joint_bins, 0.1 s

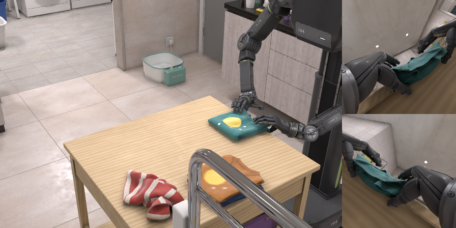R joints 14 34 -71 80 -127 -51 160, 438 -57 820, 73 54 -41, 33 24 91, 65, tips 13 3 106, 18 80 106, 3 81 105, -10 79 102, -23 80 90. L joints -14 6 -12 82 -30 42 31, 435 64 822, 76 -50 -41, -34 22 -91, 73, tips 13 2 105, 18 -83 106, 3 -83 105, -11 -81 102, -24 -82 89. Torso joints 791. Base. Camera 1544 1182 1776, -45 -74 -50, -85 52 -1

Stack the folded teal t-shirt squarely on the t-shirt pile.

127 130 128 130 128 128 127 207 128 128 128 128 129 128 128 128 128 128 127 128 128 127 128 126 129 128 130 128 128 128 213 128 130 127 128 128 128 128 129 128 128 129 128 128 128 128 128 128 128 128
